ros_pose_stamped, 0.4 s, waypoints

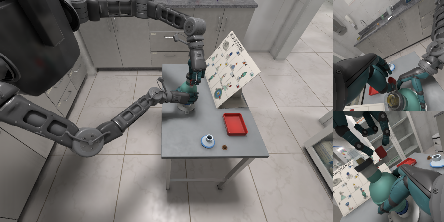R 579 211 117, 30 86 -40, 94 -33 0, 85, tips 15 -4 125, 22 97 127, 4 95 126, -12 93 122. L 592 166 240, -1 0 -100, -41 91 0, 28, tips 15 -25 125, 24 -68 125, 6 -69 125, -10 -40 66. Base. Camera 587 -448 748, -12 61 -78, 98 20 0
right_pose: {position: {x: 0.5795, y: 0.2110, z: 0.1173}, orientation: {x: -0.684, y: -0.484, z: -0.446, w: 0.315}}
right_gripper: {position: 0.0849}
right_thumb: {thumb_x: 0.0151, thumb_y: -0.0041, thumb_z: 0.1249}
right_index: {index_x: 0.0216, index_y: 0.0971, index_z: 0.1267}
right_middle: {middle_x: 0.0044, middle_y: 0.0946, middle_z: 0.1261}
right_ring: {ring_x: -0.0123, ring_y: 0.0931, ring_z: 0.1221}
left_pose: {position: {x: 0.5922, y: 0.1655, z: 0.2397}, orientation: {x: 0.209, y: -0.978, z: -0.001, w: 0.006}}
left_gripper: {position: 0.0284}
left_thumb: {thumb_x: 0.0153, thumb_y: -0.0249, thumb_z: 0.1246}
left_index: {index_x: 0.0238, index_y: -0.0682, index_z: 0.1254}
left_middle: {middle_x: 0.0065, middle_y: -0.0685, middle_z: 0.1254}
left_ring: {ring_x: -0.0100, ring_y: -0.0401, ring_z: 0.0656}
base: {forward: 0.0000, left: 0.0000, turn_left: 0.000}

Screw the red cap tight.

right_pose: {position: {x: 0.5801, y: 0.2113, z: 0.1173}, orientation: {x: -0.689, y: -0.481, z: -0.443, w: 0.313}}
right_gripper: {position: 0.0708}
right_thumb: {thumb_x: 0.0122, thumb_y: 0.0175, thumb_z: 0.1268}
right_index: {index_x: 0.0207, index_y: 0.0931, index_z: 0.1276}
right_middle: {middle_x: 0.0050, middle_y: 0.0840, middle_z: 0.1263}
right_ring: {ring_x: -0.0128, ring_y: 0.0886, ring_z: 0.1226}
left_pose: {position: {x: 0.5921, y: 0.1647, z: 0.2399}, orientation: {x: 0.517, y: -0.856, z: 0.002, w: 0.008}}
left_gripper: {position: 0.0293}
left_thumb: {thumb_x: 0.0151, thumb_y: -0.0246, thumb_z: 0.1245}
left_middle: {middle_x: 0.0064, middle_y: -0.0688, middle_z: 0.1254}
left_ring: {ring_x: -0.0100, ring_y: -0.0400, ring_z: 0.0652}
base: {forward: -0.0001, left: -0.0001, turn_left: 0.000}
